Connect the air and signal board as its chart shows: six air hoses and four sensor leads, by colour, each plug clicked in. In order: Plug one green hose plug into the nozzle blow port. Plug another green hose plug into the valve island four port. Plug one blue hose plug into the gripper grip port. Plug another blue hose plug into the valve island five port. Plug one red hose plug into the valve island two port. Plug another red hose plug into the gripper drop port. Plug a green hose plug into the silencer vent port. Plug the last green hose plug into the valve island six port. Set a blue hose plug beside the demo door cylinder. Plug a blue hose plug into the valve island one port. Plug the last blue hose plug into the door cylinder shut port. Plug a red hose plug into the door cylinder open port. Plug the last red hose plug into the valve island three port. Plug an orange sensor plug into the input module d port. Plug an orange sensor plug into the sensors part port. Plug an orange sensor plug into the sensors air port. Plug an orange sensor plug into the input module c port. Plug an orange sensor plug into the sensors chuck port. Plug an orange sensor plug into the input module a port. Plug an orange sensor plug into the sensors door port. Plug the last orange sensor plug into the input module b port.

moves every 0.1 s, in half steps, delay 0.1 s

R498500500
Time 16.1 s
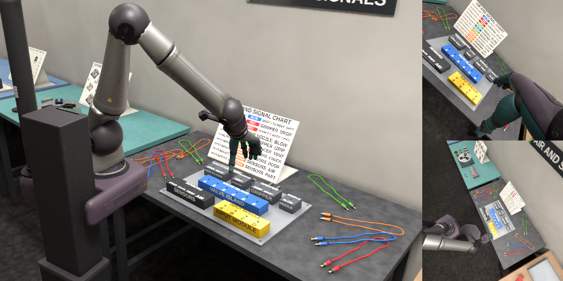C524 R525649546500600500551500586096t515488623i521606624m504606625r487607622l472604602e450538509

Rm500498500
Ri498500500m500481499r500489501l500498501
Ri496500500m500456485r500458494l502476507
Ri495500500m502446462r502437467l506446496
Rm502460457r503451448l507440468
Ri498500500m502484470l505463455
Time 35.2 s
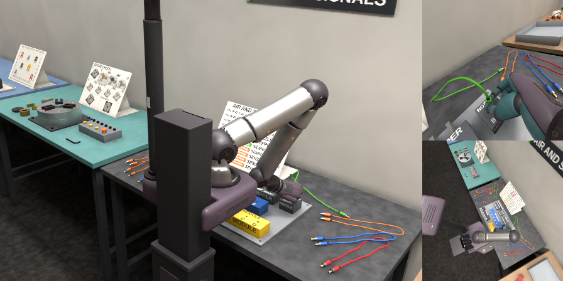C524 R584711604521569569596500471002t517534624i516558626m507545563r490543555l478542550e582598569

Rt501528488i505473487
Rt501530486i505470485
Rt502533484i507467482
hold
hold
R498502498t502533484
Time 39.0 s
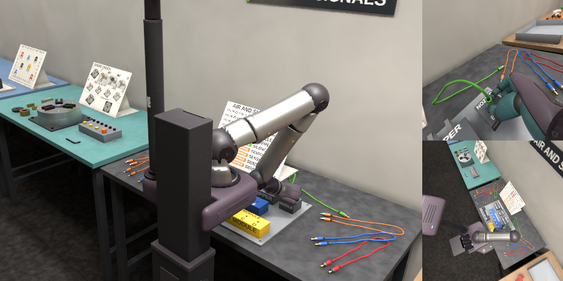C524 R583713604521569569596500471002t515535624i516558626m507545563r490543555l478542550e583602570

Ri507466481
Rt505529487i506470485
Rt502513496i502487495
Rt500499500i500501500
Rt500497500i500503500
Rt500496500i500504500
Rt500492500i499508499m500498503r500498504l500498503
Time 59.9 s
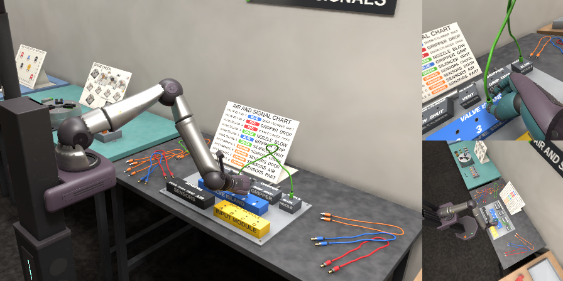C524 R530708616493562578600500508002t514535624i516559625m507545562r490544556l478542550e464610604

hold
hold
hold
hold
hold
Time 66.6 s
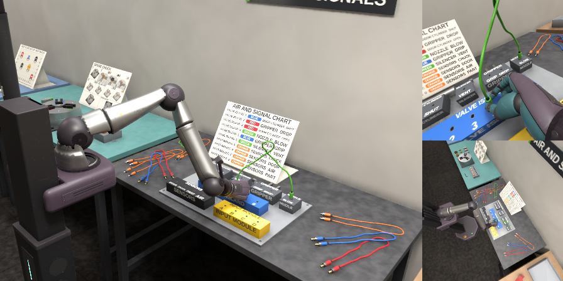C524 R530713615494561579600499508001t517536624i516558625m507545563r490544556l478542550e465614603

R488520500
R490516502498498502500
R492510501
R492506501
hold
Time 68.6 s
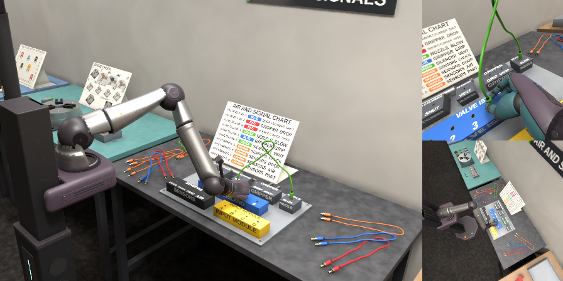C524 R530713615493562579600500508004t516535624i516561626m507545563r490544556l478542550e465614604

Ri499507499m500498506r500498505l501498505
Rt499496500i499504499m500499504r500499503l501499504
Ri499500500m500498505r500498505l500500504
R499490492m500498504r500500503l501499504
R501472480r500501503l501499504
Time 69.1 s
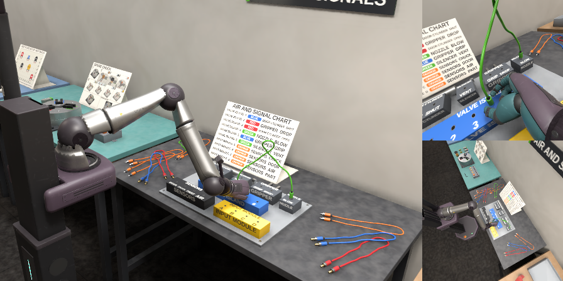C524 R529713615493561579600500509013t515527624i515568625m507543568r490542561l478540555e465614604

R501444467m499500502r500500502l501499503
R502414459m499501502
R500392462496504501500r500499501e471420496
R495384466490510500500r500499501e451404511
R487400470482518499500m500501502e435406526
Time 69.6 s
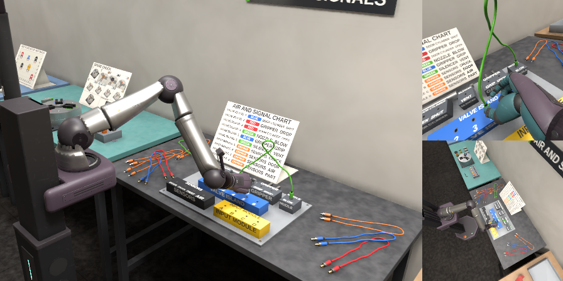C524 R530701609494562578600500508012t515527624i515567626m506542572r490541564l479539559e463604602

R480434465474524500500r500499501
R477466457468530501500
R474484451464532503500
R474492447464532503500
R473494445462532506500
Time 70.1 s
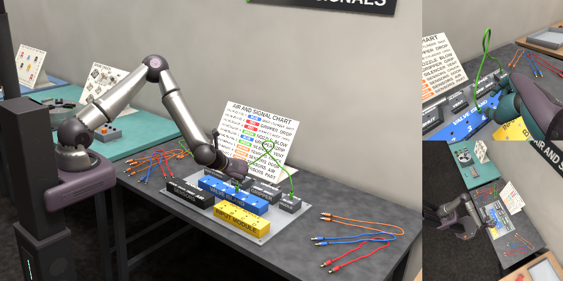C524 R527688601506575565600500490013t515527624i515567626m506543574r490540566l479539559e450588608

R475496443463532508500
R475496445465532509500
R475498445465532509500
R478498449467532511500
R481496454471528510500
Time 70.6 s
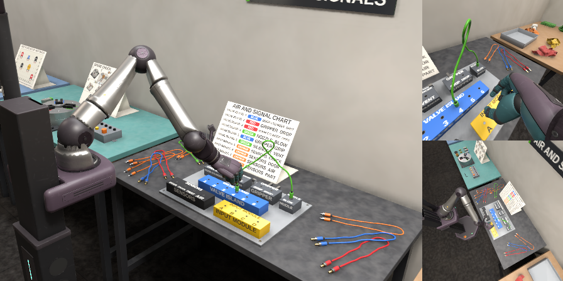C524 R522687589514590541594501467013t515527624i515567626m506543574r490540566l479539559e438582614

R486496460475524510500
R487498468481518509500
R490498475485514508500
R493498483
R498498490494504503500
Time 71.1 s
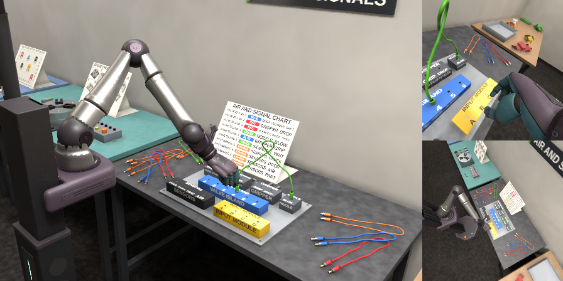C524 R519688580512597523588500452013t515527624i515567626m506543574r490540566l479539559e434577613

hold
hold
hold
hold
B502499500
B507495500
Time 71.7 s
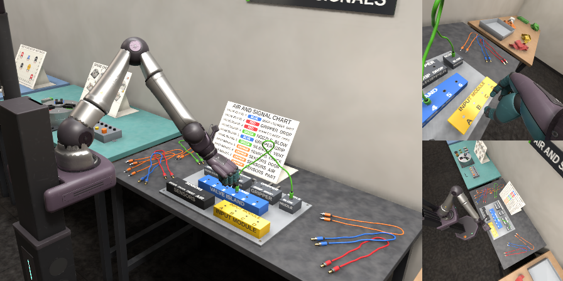C524 R519687579511597520587500450013t515527624i515567626m506543574r490540566l479539559e434575611

B515489500
B524483501
B532478501
B538474501
B544470501
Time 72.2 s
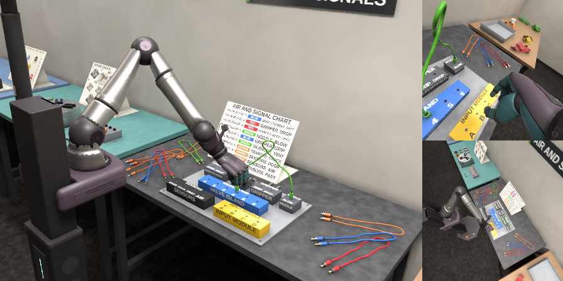C524 R530687582512597521587500450013t515527624i515567626m506543574r490540566l479539559e445575613

R500500498 B548467501
B552464501
B554462501
B556461501
B556461501
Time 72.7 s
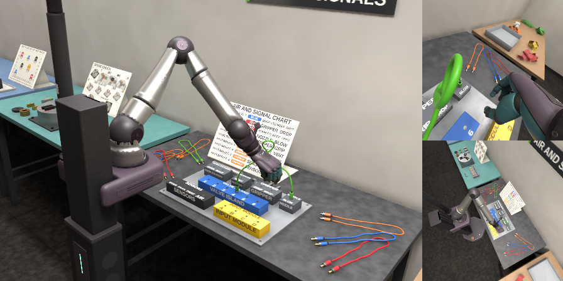C524 R562687589511597521587500451013t515527624i515567626m506543574r490540566l479539559e477575620

B555462501
B552464501
B548466501
B544469501
B539473501
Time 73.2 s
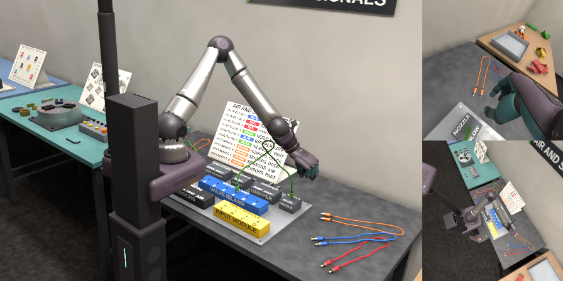C524 R597688597511597521587500451013t515527624i515567626m506543574r490540566l479539559e511575628

B532478501
B525483501
B517489501
B509494500
hold
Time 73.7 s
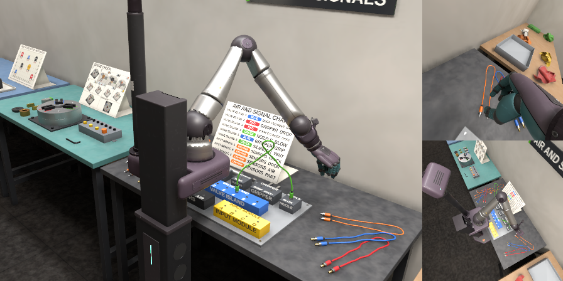C524 R616688602511597521587501451013t515527624i515567626m506543574r490540566l479539559e530575633

hold
hold
hold
hold
hold
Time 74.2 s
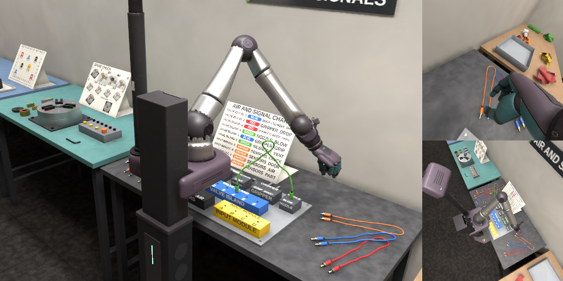C524 R616687602511597521587500451013t515527624i515567626m506543574r490540566l479539559e531575633

hold
R495502491496504503500
R493502483493510505500e512466446
R492502475487514508500e526442391
R493496471485516508500e530436364
R489494467483518511500e527450372
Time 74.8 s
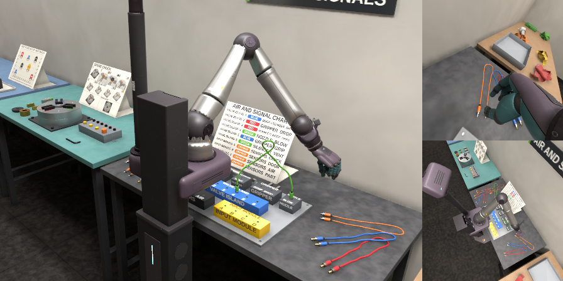C524 R616688600510598517585501447013t515527624i515567626m506543574r490540566l479539559e533571625

R486492462480522513500e523470397
R485494458476526518500
R485496452475528522500
R484500450475530524500
R484500448477532524500
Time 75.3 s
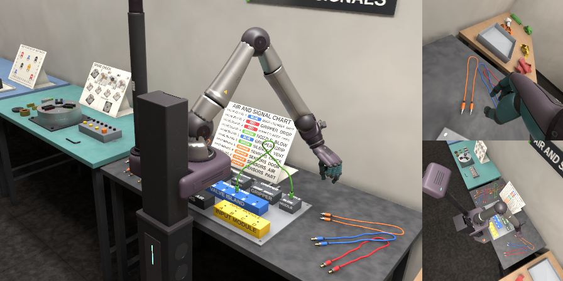C524 R613687591501600501575500434013t515527624i515567626m506543574r490540566l479539559e538564605

R484500448478532526500
R484500446478530526500
R486502446480530527500
R486508446482530527500
R486514446482532529500
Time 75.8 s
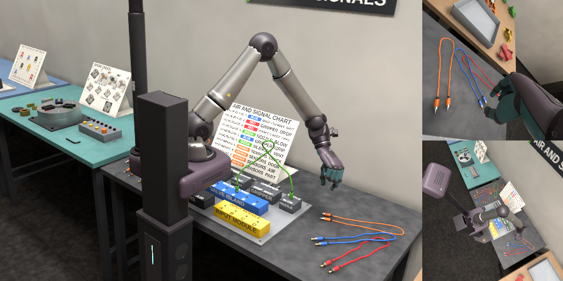C524 R609687579481597486558500419013t515527624i515567626m506543574r490540566l479539559e545568602

R486526446484532529500
R486536446484532531500
R486544446486530530500
R486550448487530532500
R486556450489530532500
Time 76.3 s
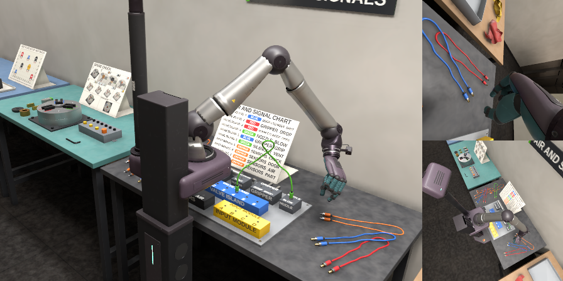C524 R606693568457589483538500407013t515527624i515567626m506543574r490540566l479539559e556579599

R487564453491530532500e564600482
R490574459492526529500e561606475
R491580469494524525500e555608463
R493580481496516517500e543596465
R495572491498510510500
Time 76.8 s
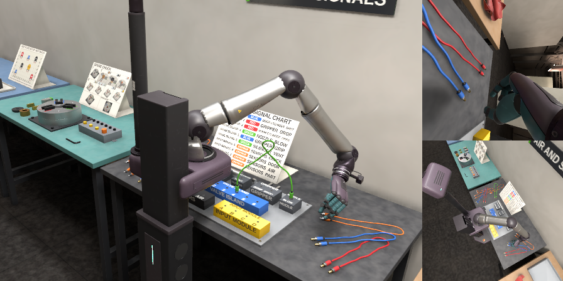C524 R603706559435575488518500402013t515527624i515567626m506543574r490540566l479539559e569600594

R495556497
R498540500
R498524500
hold
hold
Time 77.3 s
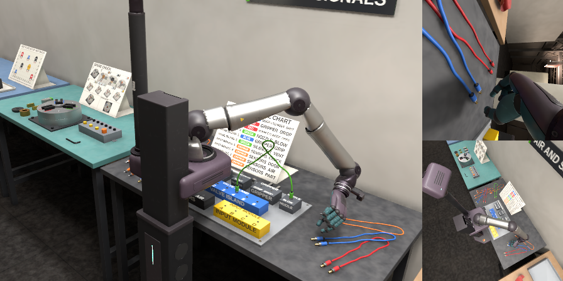C524 R602718558431572491513500401013t515527624i515567626m506543574r490540566l479539559e574612591

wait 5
R496498501
hold
hold
hold
R500512500499500504500i500498500
R502526502500498510500t501505499i501494499m500500499
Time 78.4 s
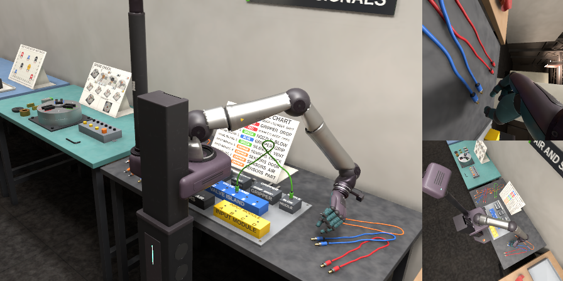C524 R602719558431572491514500401013t515527624i515567626m506543574r490540566l479539559e574612591

R504540501498498516500t500501500i500499500m500501500
R504544501497498521500
R502542500i500502500m500500501
R500536500499498508500
R498524500
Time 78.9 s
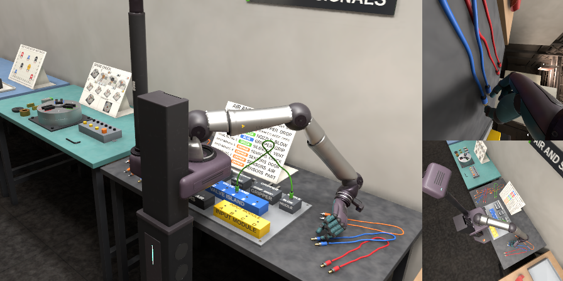C524 R603727558424564489515500401011t515528624i515565625m506544574r490540566l479539559e576625591

R498518500
hold
hold
Rt500505500i500497501
hold
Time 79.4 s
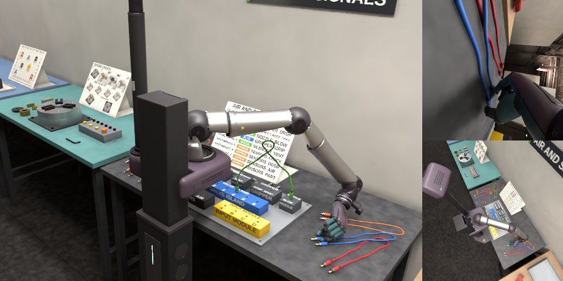C524 R603729558423563488515500401010t515528624i515564625m506543574r490540566l479539559e576629591

Rt500505500i500496500
Rt500504500i501495500
Rt500501500i500498500
Rt501507498i501492498m500500499r500500499l500500499
Rt502513496i502487495m500500497r500500497l500500497
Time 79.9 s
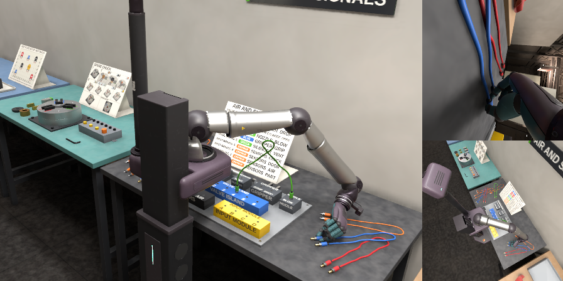C524 R603730558423563488515500401004t514533625i516559626m506543574r490540566l479539559e576630590

Rt503517494i503484493l501500497
Rm500500497r500500497
Rt502518494i503483494m500500497r500500497l501501498
Rt502517494m500500497l501501498
Rm500500497r500500497l500500498
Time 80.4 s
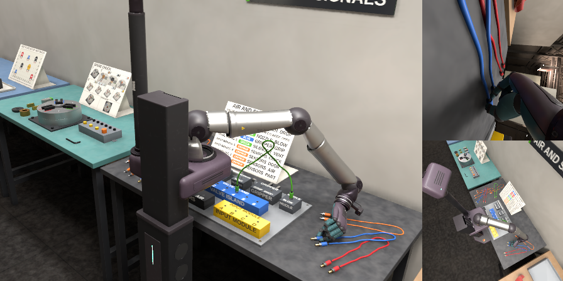C524 R603730558423563488515500401002t515534624i516558625m506544570r490540561l479540555e576630590

Rm500500497l500500498
Rt503517494m500500497r500501497l500500498
hold
Rt504525490i505475489m500500497l500501499
R498496498t505532485i506469483r500501499l500501499
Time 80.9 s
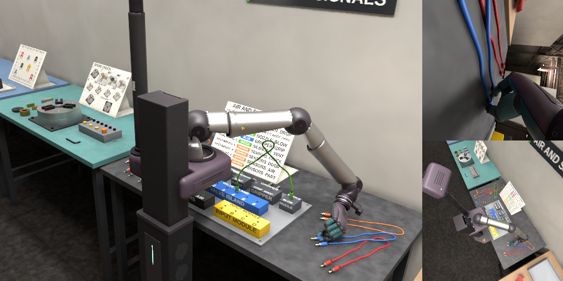C524 R603730558423563488515500401002t515534624i516558626m506544566r490541558l479540553e576630590

R498484498i507469483m500501498
R498464500t505533484i507468483r500501499l500501499
R498436500498500502500m500501499r499501499e495452509
R498406500499500506500e492434511
R498382500498500510500
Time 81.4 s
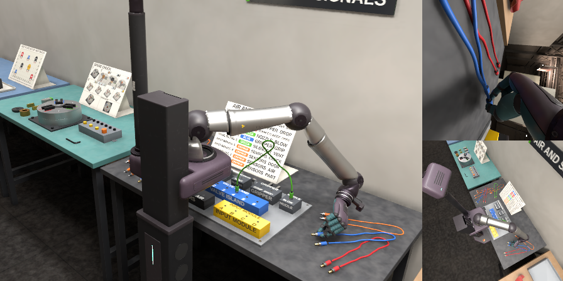C524 R603723558423563488515500401001t515535624i516558625m507545563r490542556l478541551e576625590

R498368500498500512500
R498362500498500514500
R498360500498500516500
R498360500496500517500
R498360498496500517500e475436508
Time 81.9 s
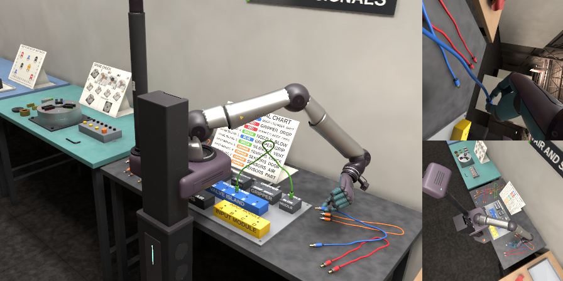C524 R603695558418555487515501401001t515535624i516558625m507545563r490542556l478542551e573608591

R496360501496498515500
R492360503498496514500
R479366511498494514500
R461372520496492515500
R438382534496492513500
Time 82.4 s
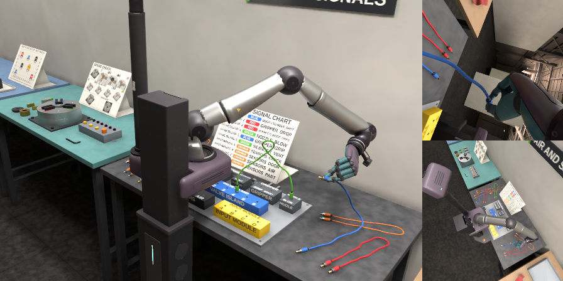C524 R602666559413546484518500402001t515535624i516558625m507545563r490542556l478542551e566593592

R424392544498490510500e430406529
R414400549498490510500
R409404552497490509500
R407404553499488506500
R407406551499488504500
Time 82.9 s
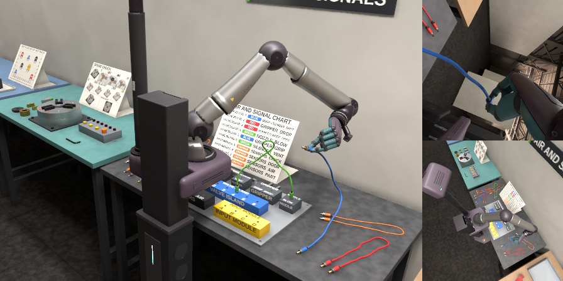C524 R586643568411539477525500403001t515535624i516558625m507545563r490542556l478542551e552574597

R405406551500488502500e395424516
R407406553500486502500e384434534
R411410550500486500500e378444549
R416416547500486500500e381458555
R423422542500488500500e383468556
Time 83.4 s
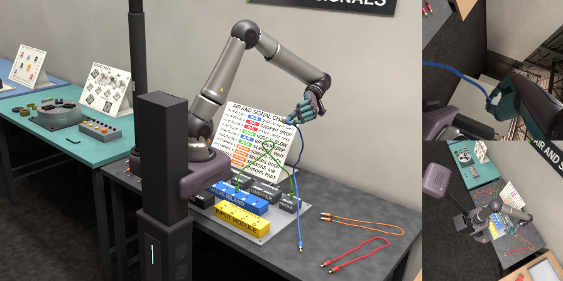C524 R567624579414538467535500406001t515535624i516558625m507545563r490542556l478542551e528558603

R429430539500490502500e389480555
R433434537500490502500e391490557
R436436534500490502500e391498557
R436436534500488500500e390508561
R436434534500488500500e386518564
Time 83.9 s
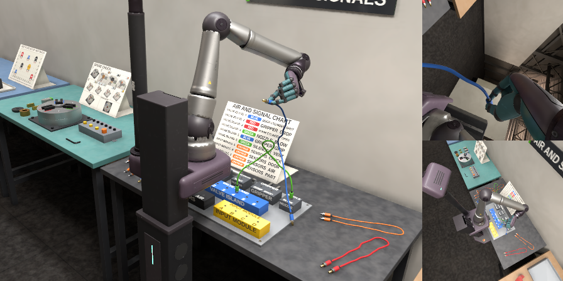C524 R552609588416538461543500410001t515535624i516558625m507545563r490542556l478542551e505553615

R433430537500488500500t506532485r500501499e383530568
R423422542500488500500e372546576
R414412547500486500500e363564582
R407406551500484500500e363580582
R410404548500480500500e377584567
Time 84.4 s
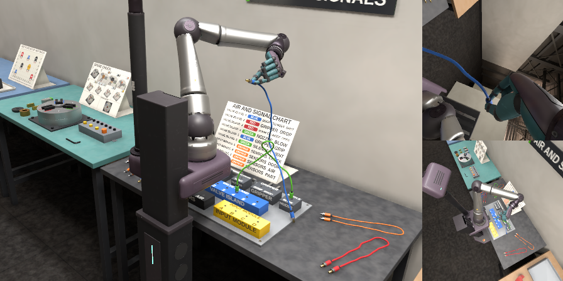C524 R537593597420538453551500414002t517535624i516558625m507545563r490543556l478542551e479560630

R428406535500476500500e402560535
R458416519498472500500e429530501
R502436490498470500500e464498479
R543462461498470502500e495474464
R575480438500472502500e521456454
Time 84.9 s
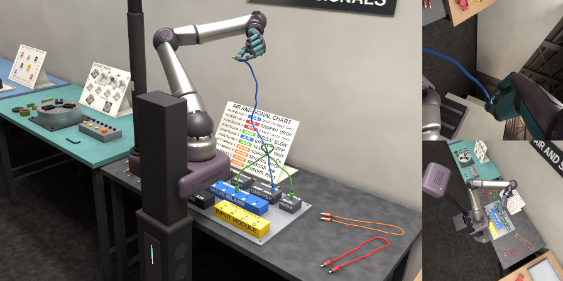C524 R528576601431538438567499426002t517535624i516557625m507545563r490543556l478542551e460571636

R596492425500474502500e541438435
R607498417500476500500e554436429
R610502414500478500500e557444437
R610502412500478498500t503532485e562446430
R610500414500478498500e563450424
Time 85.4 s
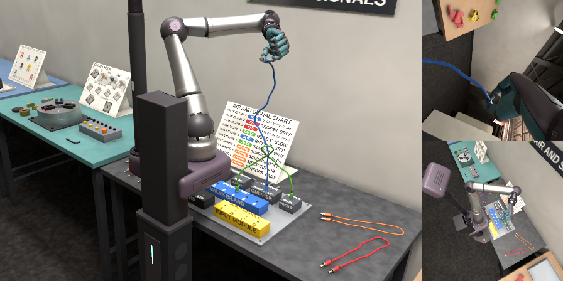C524 R549575585443537427579501438002t517535624i516557625m507545563r490543556l478542551e468559624

R610500414500476498500e562456428
R610502412500476500500e562468442
R610502412500476500500e560476454
R610500412500476498500e559482465
R610500414500476498500e559490477
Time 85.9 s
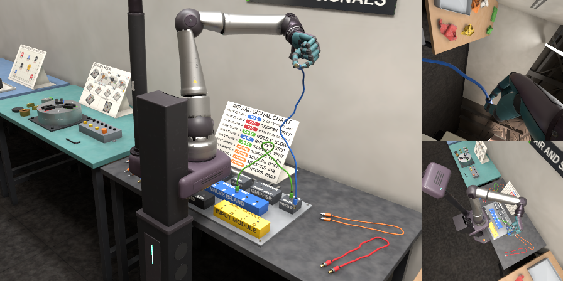C524 R572575567455537419588501452002t517535624i516557625m507545563r490543556l478542551e482551611

R608504415502476498500t502532485e561496491
R608512415502476498500e565502502
R606520415500476498500
R606526415500476498500e571504491
R606530415500476498500e572500469
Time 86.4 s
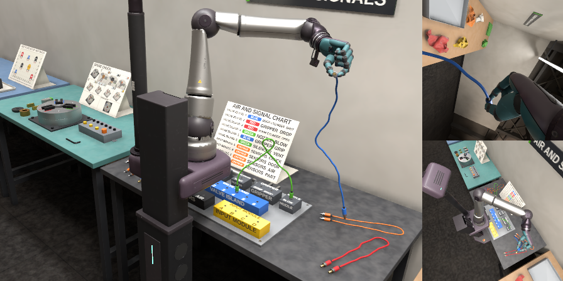C524 R595577550469537413594500467002t516535624i516557625m507545563r490543556l478542551e495550610

R601532418500474498500e563496452
R588536426502470498500e547494448
R559538449502468498500e517492453
R532540469502466500500
R508540487500466500500
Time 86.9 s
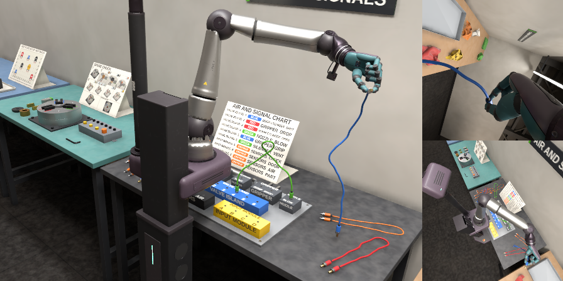C524 R615584535486537408599500485002t516535624i516557625m507545563r490543556l478542551e508550602

R499540494500468498500
R496542499502472498500
R496542501502474500500
R494542499502478500500
R494540499500482500500
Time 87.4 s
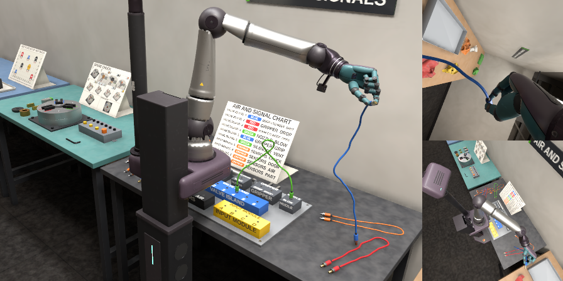C524 R616593534506537407600500507002t516535624i516557625m507545563r490543556l478542551e502548596

R496540499500488500500
R498536500500492500500
R498532498502494500500
R498526498t501532485
R498516498
